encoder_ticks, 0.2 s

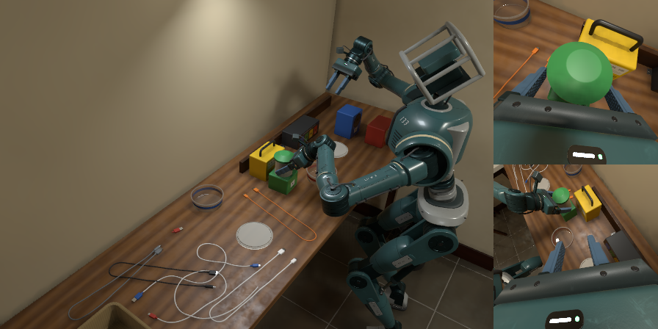R joints 78 53 -34 121 -81 92 12, 407 -154 341, 38 55 -74, 83 -56 0, 44. L joints 72 42 -82 119 -149 77 73, 525 115 110, 73 -9 -68, -14 -99 -2, 104. Torso joints 339. Base. Camera 195 1452 1087, 28 -76 -58, -94 -35 0
2930,2650,1656,3427,1127,3090,2187,44,2870,2524,1109,3408,356,2922,2875,104,339,0,0,2048

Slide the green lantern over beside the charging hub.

2930,2650,1656,3427,1127,3090,2187,44,2868,2524,1109,3404,353,2918,2874,104,339,0,0,2048
